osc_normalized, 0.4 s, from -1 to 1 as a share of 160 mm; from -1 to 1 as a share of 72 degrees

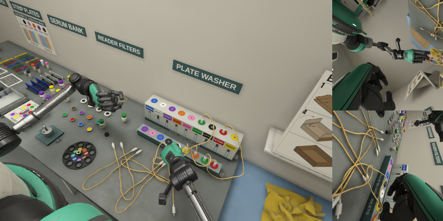R 458 -182 100, 63 -16 -76, 23 97 -1, 6, tips 18 31 107, 18 62 108, 6 43 74, -10 40 66, -21 39 59. L 463 68 278, 54 -84 10, 84 54 0, 6, tips 17 -32 106, 18 -62 108, 6 -44 74, -10 -40 66, -21 -39 59. Base. Camera 77 -306 754, 63 32 -70, 51 -86 7

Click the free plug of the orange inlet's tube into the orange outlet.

[-0.204, -0.108, -0.076, 0.020, 0.225, 0.184, 0.86, 0.000, 0.000, 0.000, 0.000, 0.000, 0.000, 0.000, 0.000, 0.000, 0.000, 0.000, 0.000, 0.000, 0.000, 0.000, 0.000, 0.000, 0.000, 0.000, 0.000, 0.000, 0.88, 0.000, 0.000, 0.000, 0.000, 0.000, 0.000, 0.000, 0.000, 0.000, 0.000, 0.000, 0.000, 0.000, 0.000, 0.000, 0.000, 0.000, 0.000]
